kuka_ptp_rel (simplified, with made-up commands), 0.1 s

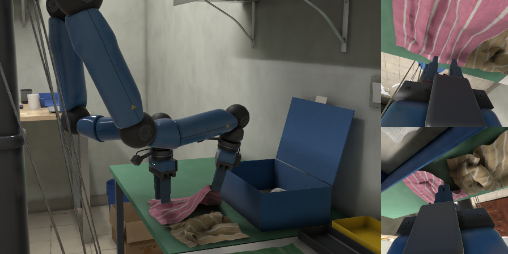R joints -13 17 81 12 -108 35, 484 -80 897, -21 15 -97, -34 -94 -7, 2. L joints -45 -2 100 -1 -97 53, 328 -30 862, 2 0 -100, 14 -99 0, 33. Torso joints 777. Base. Camera -41 -1387 1334, 31 93 -18, 95 -32 0

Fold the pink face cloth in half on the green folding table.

R: GRIP(0.0)
L: PTP_REL {A1 -0.04, A2 0.67, A3 -2.33, A4 0.37, A5 1.23, A6 1.49}
